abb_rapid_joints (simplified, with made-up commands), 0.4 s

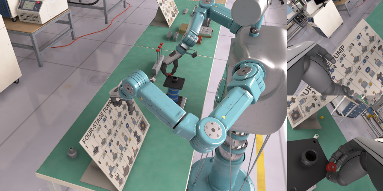R joints 106 43 -113 130 49 -58 74, 420 -100 988, -1 0 -100, 88 48 -1, 16, tips 13 31 124, 24 63 125, 6 62 124. L joints 64 70 -37 96 88 -76 2, 506 385 1108, -5 -13 -99, -94 34 0, 44, tips 15 -6 124, 15 -87 125, 6 -44 74. Torso joints 337. Base. Camera 191 1106 1783, 24 -75 -62, -95 -30 0
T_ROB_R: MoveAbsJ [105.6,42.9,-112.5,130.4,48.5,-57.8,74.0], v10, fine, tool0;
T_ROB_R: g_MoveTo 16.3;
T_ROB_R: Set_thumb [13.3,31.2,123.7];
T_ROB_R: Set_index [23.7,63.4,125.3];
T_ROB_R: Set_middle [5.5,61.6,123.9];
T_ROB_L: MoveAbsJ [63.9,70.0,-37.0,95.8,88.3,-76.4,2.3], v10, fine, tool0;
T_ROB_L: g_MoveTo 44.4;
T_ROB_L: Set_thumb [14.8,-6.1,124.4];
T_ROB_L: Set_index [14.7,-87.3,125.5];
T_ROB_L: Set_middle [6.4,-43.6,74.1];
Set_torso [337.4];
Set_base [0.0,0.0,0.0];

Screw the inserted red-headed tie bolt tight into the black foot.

T_ROB_R: MoveAbsJ [101.2,23.5,-106.2,124.8,56.8,-98.7,128.1], v200, fine, tool0;
T_ROB_R: g_MoveTo 1.7;
T_ROB_R: Set_thumb [19.3,48.2,118.7];
T_ROB_R: Set_index [22.1,54.0,122.5];
T_ROB_R: Set_middle [6.4,57.3,121.9];
T_ROB_L: MoveAbsJ [64.2,69.9,-36.9,95.6,88.4,-76.6,2.2], v10, fine, tool0;
T_ROB_L: g_MoveTo 44.0;
T_ROB_L: Set_thumb [14.8,-6.2,124.4];
T_ROB_L: Set_index [14.7,-87.5,125.5];
T_ROB_L: Set_middle [6.4,-43.4,73.7];
Set_torso [336.1];
Set_base [0.1,0.1,0.0];
